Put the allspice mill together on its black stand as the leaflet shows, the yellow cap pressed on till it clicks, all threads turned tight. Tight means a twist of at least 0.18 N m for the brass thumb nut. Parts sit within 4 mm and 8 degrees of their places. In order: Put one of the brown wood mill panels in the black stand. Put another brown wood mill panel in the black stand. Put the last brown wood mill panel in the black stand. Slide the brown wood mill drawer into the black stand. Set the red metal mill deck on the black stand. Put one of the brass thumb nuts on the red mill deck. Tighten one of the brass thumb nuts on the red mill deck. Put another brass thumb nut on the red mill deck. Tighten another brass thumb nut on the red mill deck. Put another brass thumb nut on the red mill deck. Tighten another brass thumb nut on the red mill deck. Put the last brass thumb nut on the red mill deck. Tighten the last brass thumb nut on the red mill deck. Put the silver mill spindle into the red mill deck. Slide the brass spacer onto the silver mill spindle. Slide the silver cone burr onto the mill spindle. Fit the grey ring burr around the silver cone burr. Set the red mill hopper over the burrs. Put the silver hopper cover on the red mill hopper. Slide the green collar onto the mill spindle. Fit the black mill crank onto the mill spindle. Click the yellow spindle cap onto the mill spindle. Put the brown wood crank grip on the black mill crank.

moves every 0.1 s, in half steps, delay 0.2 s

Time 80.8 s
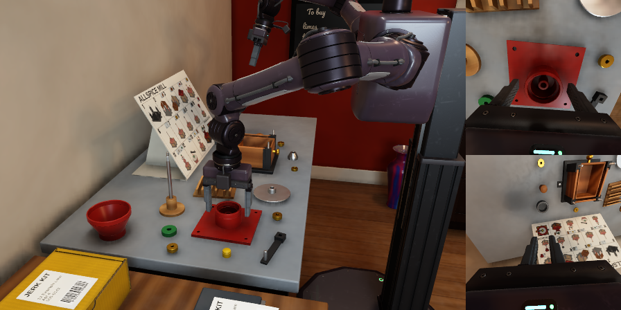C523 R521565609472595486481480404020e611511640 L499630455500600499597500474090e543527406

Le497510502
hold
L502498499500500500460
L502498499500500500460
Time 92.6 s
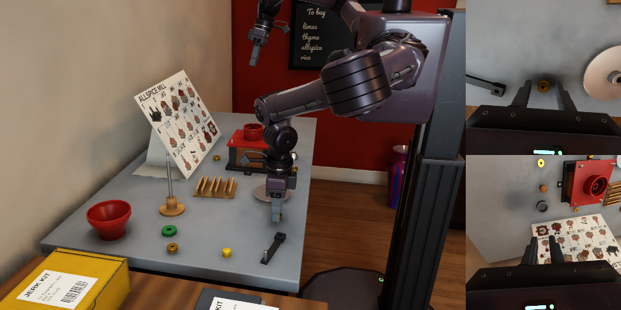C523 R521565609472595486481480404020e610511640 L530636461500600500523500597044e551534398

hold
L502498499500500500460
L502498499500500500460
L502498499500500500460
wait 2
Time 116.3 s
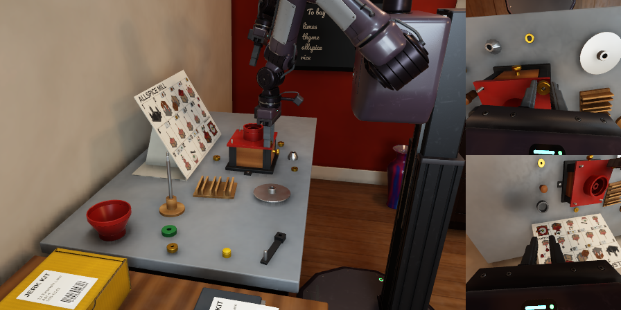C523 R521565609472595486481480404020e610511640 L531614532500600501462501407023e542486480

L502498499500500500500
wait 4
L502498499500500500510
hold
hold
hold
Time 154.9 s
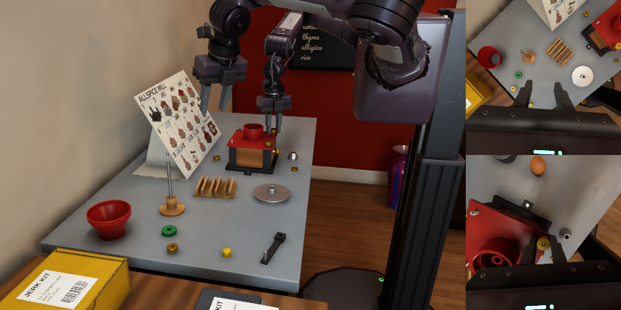C523 R538614561501600499598499522024e567518622 L490565465480595524586505551040e560506401

R496500498500560500500e498496497
R496500498501562502500e498484492
R496500498501560502500
R496500498500546500500
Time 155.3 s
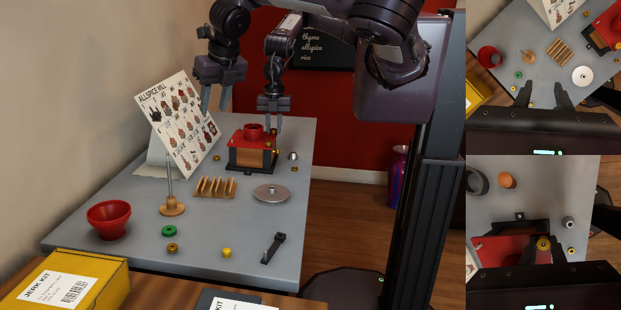C523 R538614561501600499595499469024e567518622 L490565465480595524586505551040e560506401

R497500499500532500500e498498497
R498500501500524500500
R498500501501522502500
R498500501499522503500
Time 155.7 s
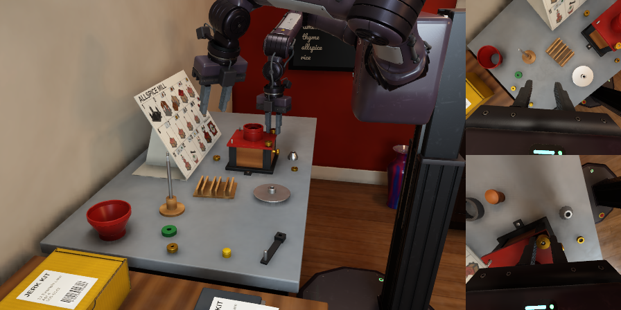C523 R537614560501600500582499443025e567518622 L490565465480595524586505551040e560506401

R499500503498526501500
R501500502500538500500
R501500502502552499500
R501500502500558500500e499496498
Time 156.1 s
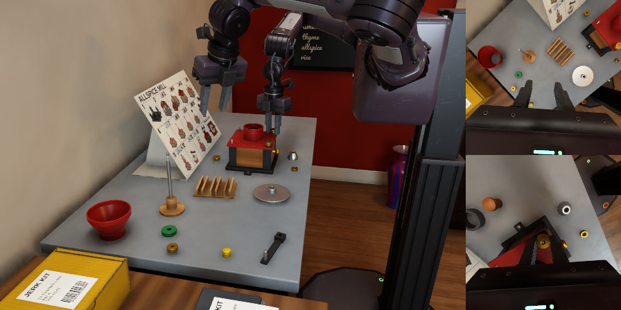C523 R537614560501600499571499429024e567519622 L490565465480595524586505551040e560506401

R501500502500560500500e500486496
R503498501500492500500e498506501
Re498512501
hold
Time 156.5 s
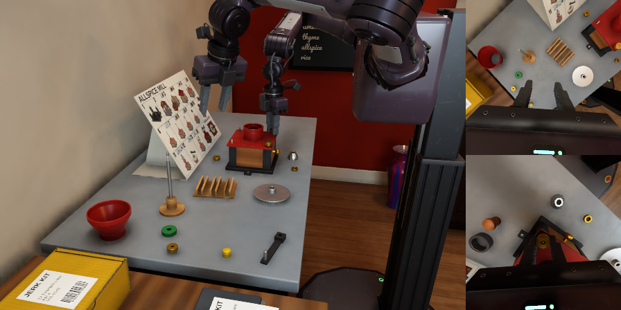C523 R537614560501600500542499409023e567519622 L490565465480595524586505551040e560506400

hold
hold
R503498501500498500517
hold
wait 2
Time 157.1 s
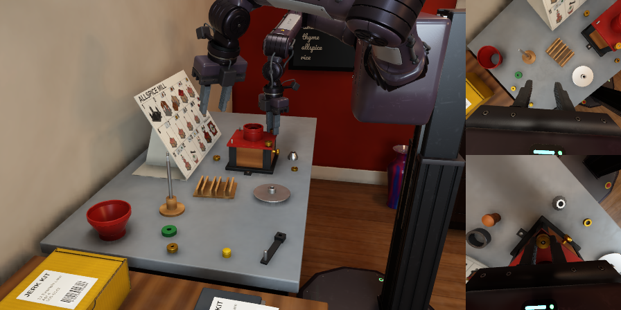C523 R537614560501600500553499415023e567519622 L490565465480595524586505551040e560506400

hold
hold
hold
hold
R503480501500500500504e503482498
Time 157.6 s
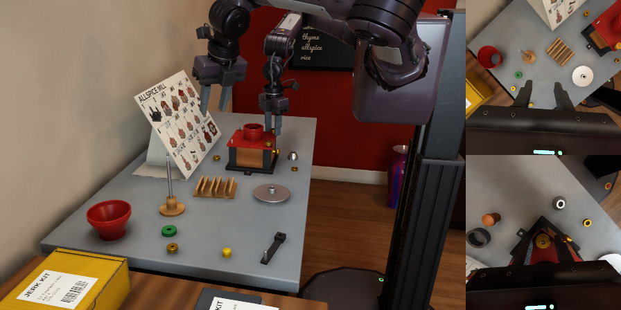C523 R537614560501600500554499416040e567519622 L490565465480595524586505551040e560506400

R501456502500498500500e511458495
R491434501498486501500e517448494
R480426498498470501500e517436482
R461442498500446500500e503442470
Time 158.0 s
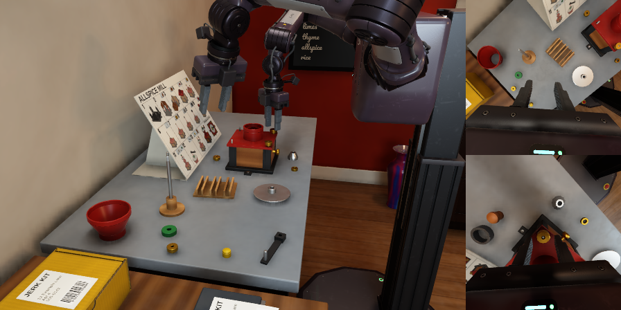C523 R536606560501600499557499418044e569512621 L490565465480595524586505551040e560506400

R446468496500424500500e487464463
R436488495498414501500e479480462
R435494498499412503500e473494465
R439496496499412503500
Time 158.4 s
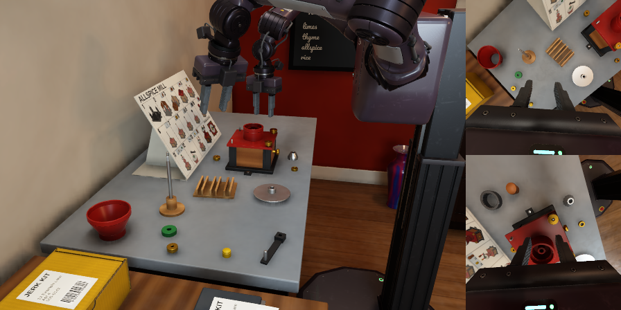C523 R527598559501600499587499450044e569503616 L490565465480595524586505551040e560506400

R441498496498412501500
R440502497499412503500
R439506496499410503500e474490446
R439512496501412502500
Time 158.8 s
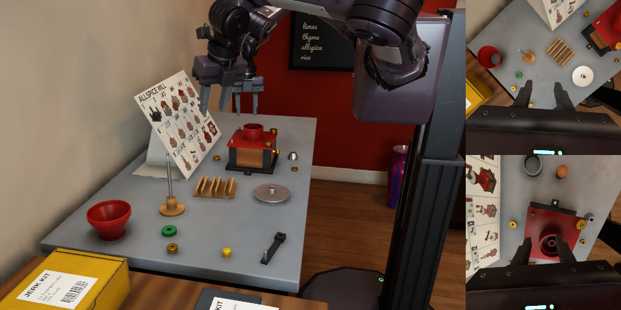C523 R511597558501600499597499523044e563501606 L490565465480595524586505551040e560506400

R439518496499412503500
R441530496498414501500e464528457
R445542499499420503500e459548464
R455554500499434503500e461562475
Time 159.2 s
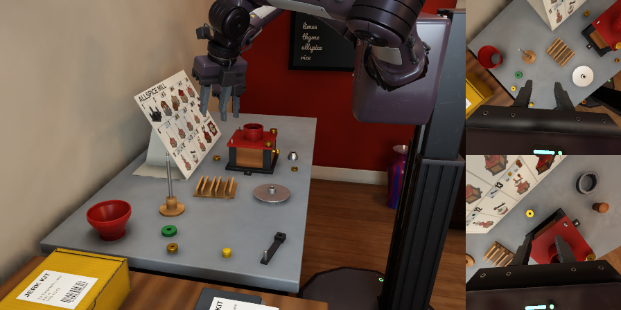C523 R498601556501600500569500573044e558500597 L490565465480595524586505551040e561506400

R467562499501450502500e466564479
R480566498501468502500e473556479
R490566499498480501500e479552485
R497552502498490501500e485548495
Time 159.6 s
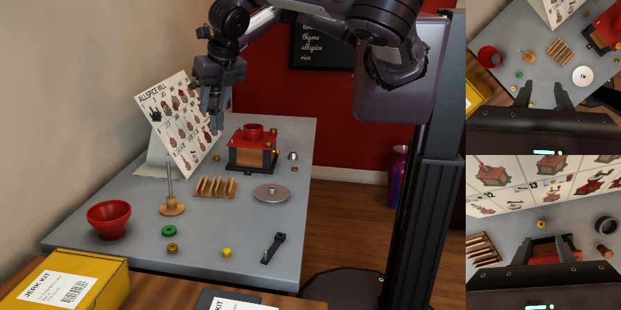C523 R489614556501600500530500595044e550512591 L490565465480595524586505551040e560506400

R499534503e490538499
R502518503501500502500
hold
hold
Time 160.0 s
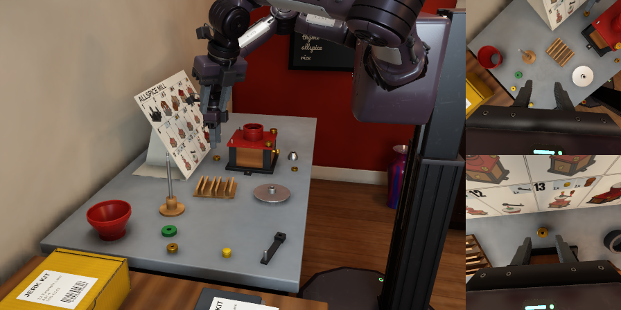C523 R487624556501600500524500597044e547521590 L490565465480595524586505551040e561506400

hold
R503498501
hold
R503508501
R503524498
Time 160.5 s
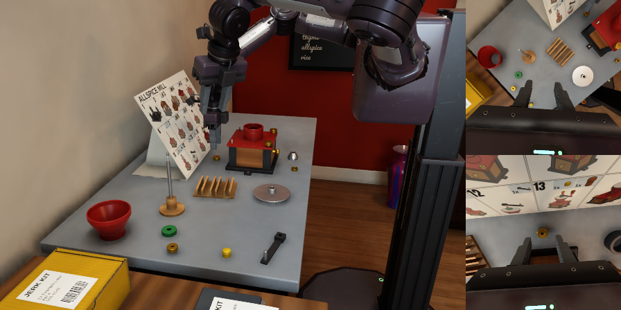C523 R487624556500600500524500597044e547522590 L490565465480595524586505551040e561506400

R503538498
R502544499498498501500
R503540501
R504532502500500500500e494536494
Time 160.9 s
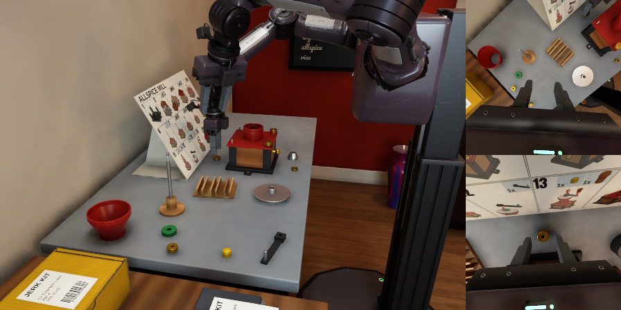C523 R487632555500600500523500597044e546527589 L490565465480595524586505551040e561506400

R503518501e496530493
hold
hold
R503498501500500500460
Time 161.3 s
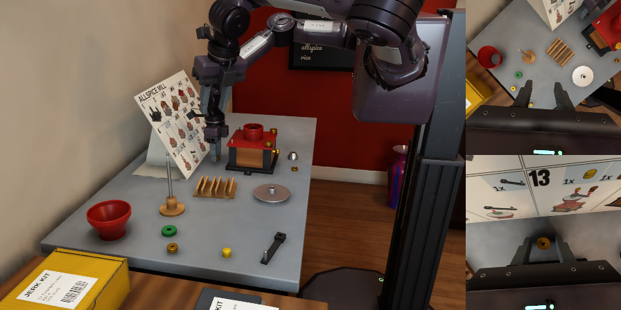C523 R487637555501600500523500597044e545531588 L490565465480595524586505551040e561506400

R504498502500500500460
R504500502500500500460
hold
R503498501500500500462
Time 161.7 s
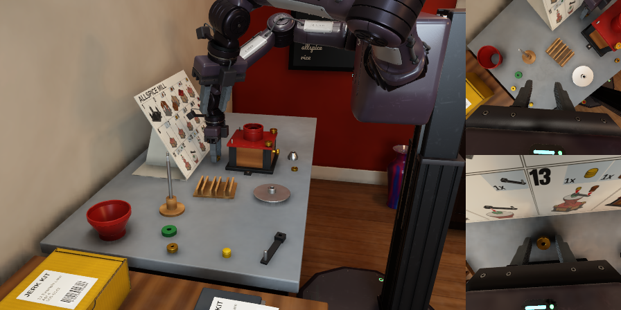C523 R487637555501600500523500597038e545531588 L490565465480595524586505551040e561506400

hold
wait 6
R504498502
hold
hold
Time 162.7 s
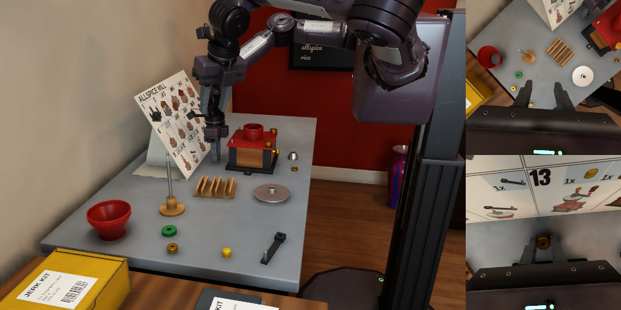C523 R487637555501600500523500597025e545531588 L490565465480595524586505551040e561506400

hold
R504478502
R504456502499498503500
R507430503498492501500
R511410507500482500500
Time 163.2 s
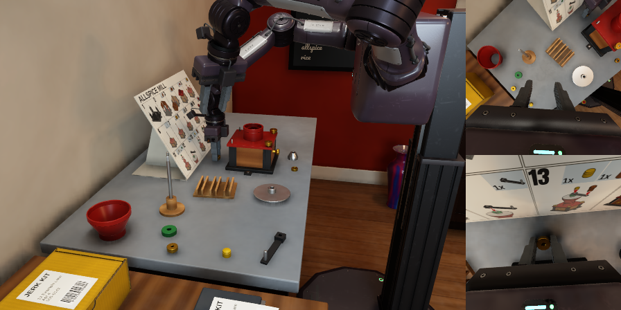C523 R488635555501600500523500597025e546530589 L490565465480595524586505551040e561506400

R521404511500464500500
R529408517500446500500
R536426520499430498500
R541446524499418498500
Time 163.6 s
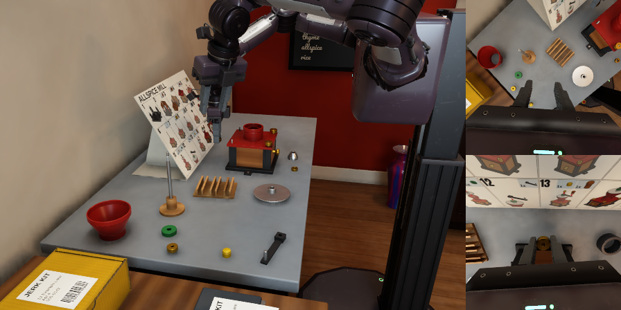C523 R490617556499600500508500600025e549518594 L490565465480595524586505551040e561506400

R542466526500414500500
R541476524500416500500e525472522
R541484524500416500500e524480523
R541490524500414500500e521492530
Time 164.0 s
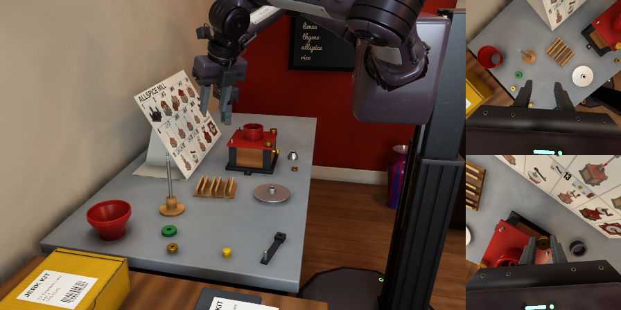C523 R497605561500600499451500587025e557506600 L490565465480595524586505551040e561506400

R540502522500420500500e516502530
R536514520500430500500e510514527
R522524512500458500500e501518516
R508526505e490520504
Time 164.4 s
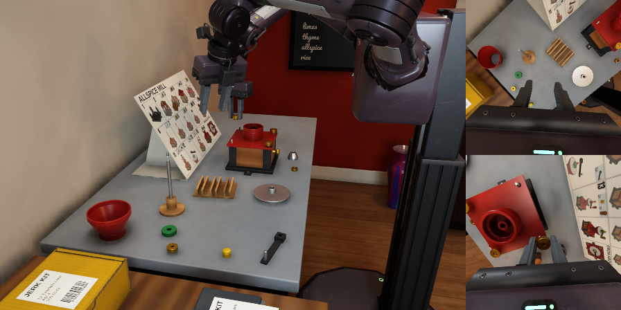C523 R507604567500600500406500535025e563504609 L490565465480595524586505551040e561506400

R503518501
R503504501500500500500
hold
hold
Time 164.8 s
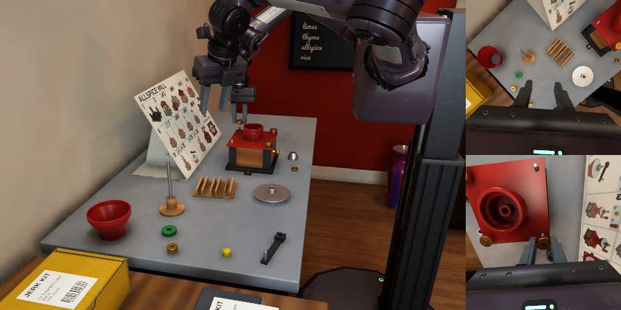C523 R508608568500600500403500523025e562506610 L490565465480595524586505551040e560506400

R503500501
R501504502
R501506502503500501500
R503508501
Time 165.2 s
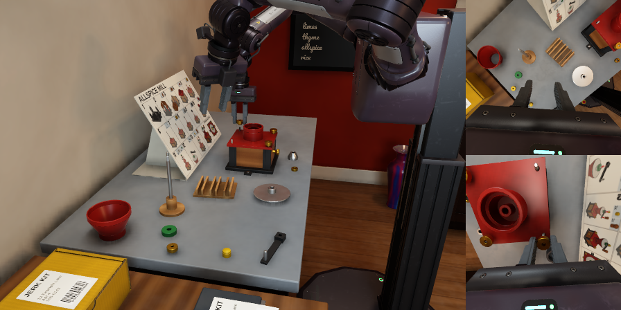C523 R509608568500600500403500523025e562506610 L490565465480595524586505551040e561506400

R504508500
R503508501
R503508501
R504510502
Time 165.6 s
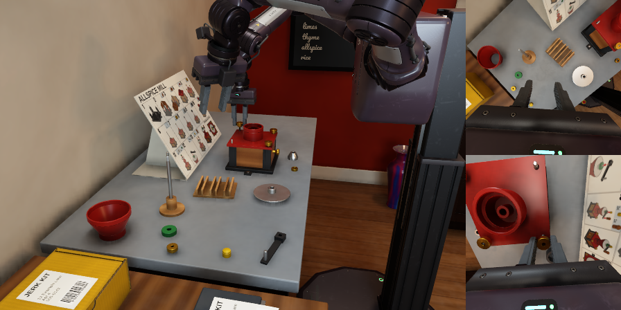C523 R509610567500600501403500523025e561507609 L490565465480595524586505551040e560506400

R502512503
R503510505
R503506505
R503504505
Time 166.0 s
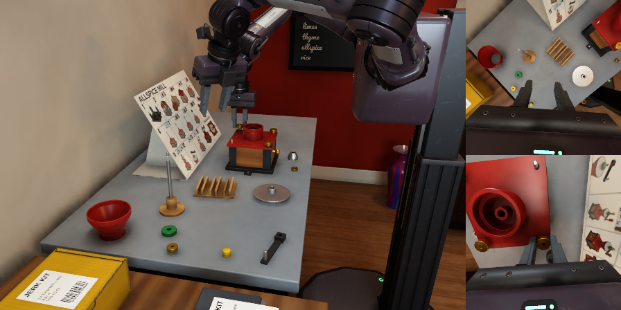C523 R508612567500600501403500523025e561508609 L490565465480595524586505551040e560506400

hold
hold
hold
R503500505500548500500
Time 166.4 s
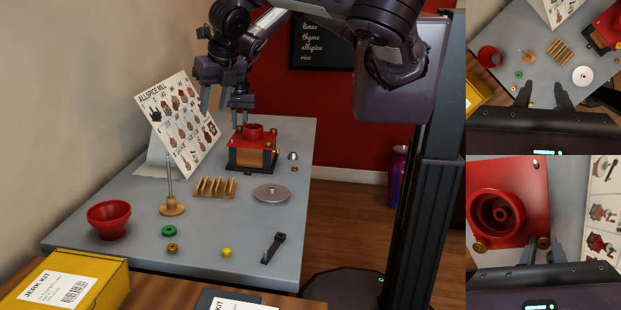C523 R508613567500600501403500523025e561509609 L490565465480595524586505551040e561506400

R503500505500596500500
R503500505500614500500
R503500505501616502500
R505500504501616502500e497522507
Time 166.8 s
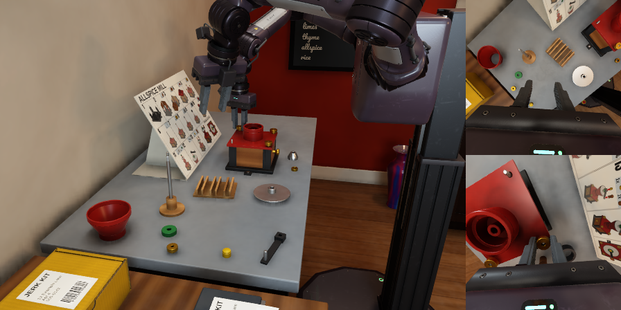C523 R508613567500600500423500564025e560511611 L490565465480595524586505551040e560506400

R505500504500614500500
R505502504502614499500
R505502504502616499500e495520503
R507502503500616500500e496506498
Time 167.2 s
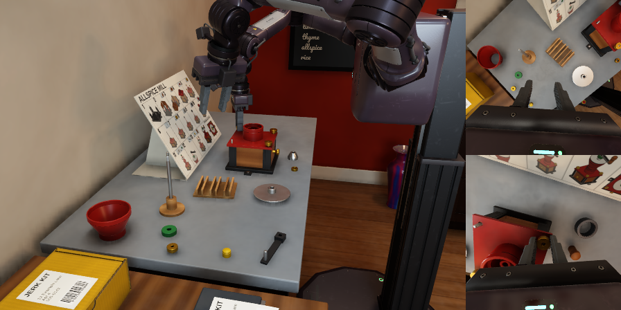C523 R508613567500600500498500600025e561516614 L490565465480595524586505551040e561506400

R506502501500614500500
R506502501500614500500e497500495
R506502501500614500500
R504502500500614500500e494504494
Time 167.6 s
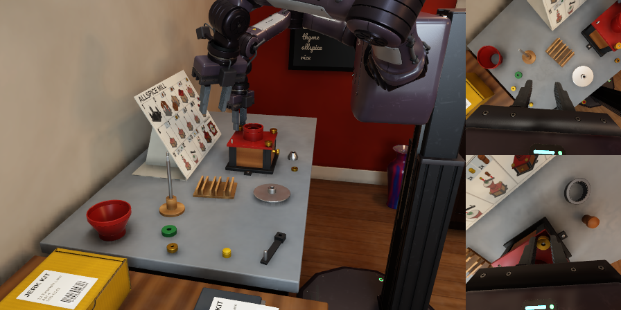C523 R508613568500600500582500557025e561519615 L490565465480595524586505551040e561506400

R503502501500614500500e495502496
R503502501500614500500e495504496
R503502501500614500500e497500495
R502502499500614500500
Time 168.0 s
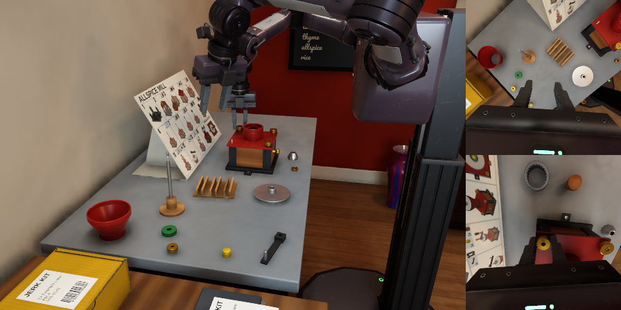C523 R509613568500600500599500486025e560519615 L490565465480595524586505551040e560506400

R500502500500614500500e495504496
R500502500500616500500e497496495
R500502500501614502500e496496493
R498502501501614502500e496506498
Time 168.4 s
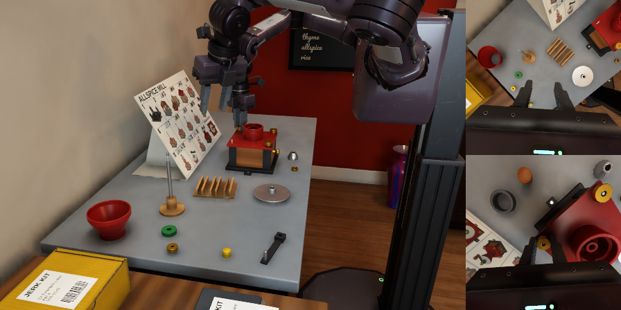C523 R509613568500600500543500410025e560519615 L490565465480595524586505551040e560506400

R499502503501606502500
R499502503501566502500
R499502503500524500500
hold
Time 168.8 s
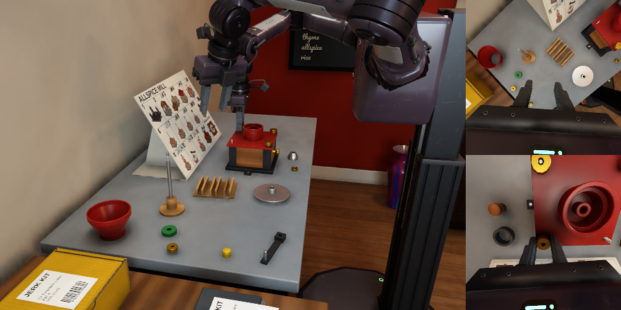C523 R509613567500600500477500403025e560520615 L490565465480595524586505551040e560506400

R499502503501500502500
hold
hold
R501500502500500500500
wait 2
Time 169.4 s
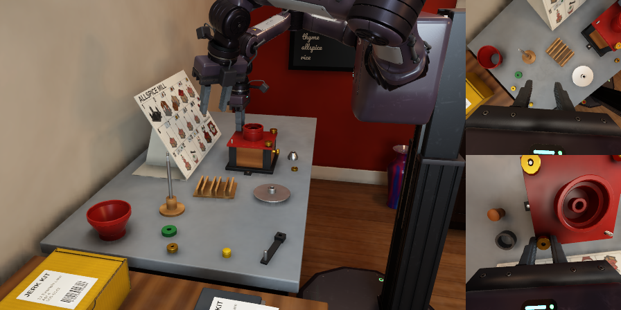C523 R509613567500600500472500404025e560521615 L490565465480595524586505551040e560506400

hold
R503498501500500500500
hold
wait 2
R503498501500500500510
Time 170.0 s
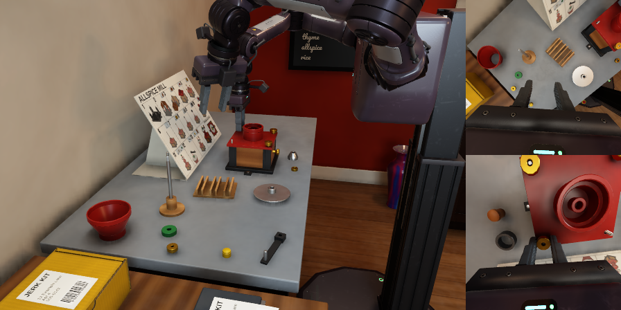C523 R509613567500600500471500404025e560521616 L490565465480595524586505551040e560506400

R503498501500500500508
hold
hold
hold
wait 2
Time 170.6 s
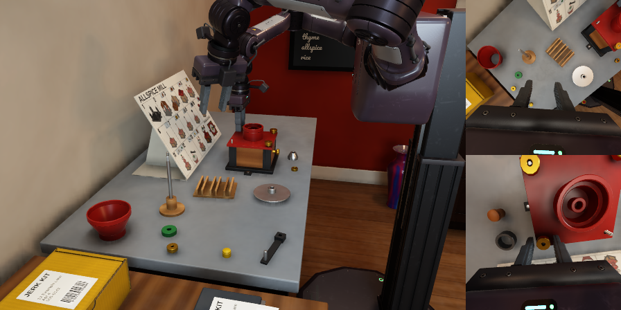C523 R509613567500600500471500404033e560521615 L490565465480595524586505551040e561506400

R502500503501468502500
R499502503501420502500
R499502503500392500500e497480488
R499500503499386498500
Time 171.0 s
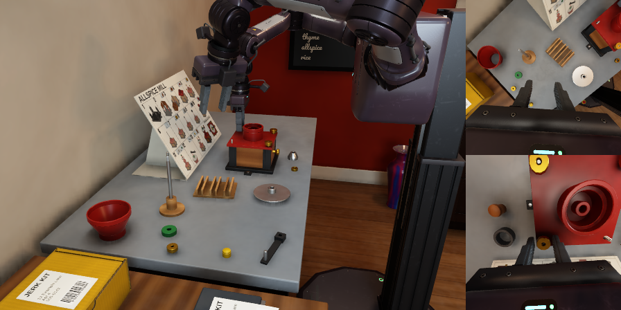C523 R509613567500600501500501400033e560520615 L490565465480595524586505551040e561506400

R501498502497386499500
R503498501498386501500e500476488
R503498501498384501500
R503498501500384500500
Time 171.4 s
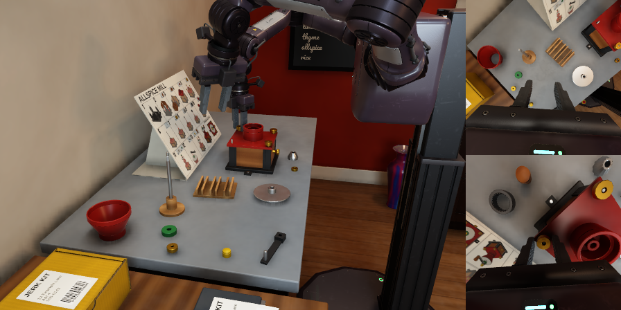C523 R508613568500600500576500435033e561515613 L490565465480595524586505551040e561506400

R503500501500386500500e497474480
R503498501500384500500
R503498501498384501500e498492492
R503500501498386501500e497510502
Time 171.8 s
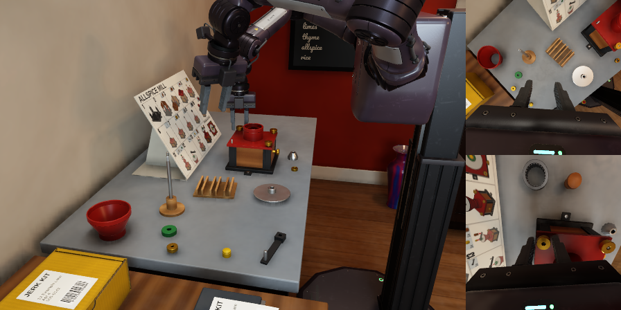C523 R508613567501600500599499517033e561509609 L490565465480595524586505551040e561506400

R502500503500386500500
R501498502500386500500e495504496
R502498499500386500500e496508500
R503500501500386500500e496506498
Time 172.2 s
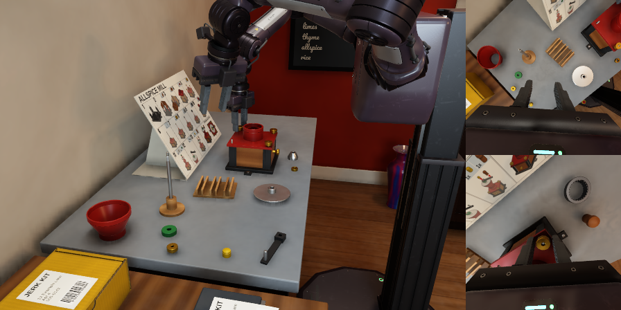C523 R508613567501600500560499580033e560509609 L490565465480595524586505551040e560506400

R504500502499384498500
R504498502499384498500e497498495
R501498502498384501500e497508502
R501500502498386501500
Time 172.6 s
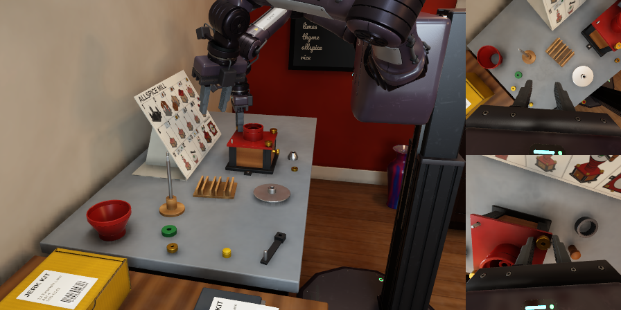C523 R508614567501600501477500597033e560509609 L490565465480595524586505551040e561506400

R503500501500386500500e496504498
R502498499500384500500
R503498501499386498500e497504499
R503498501499386498467
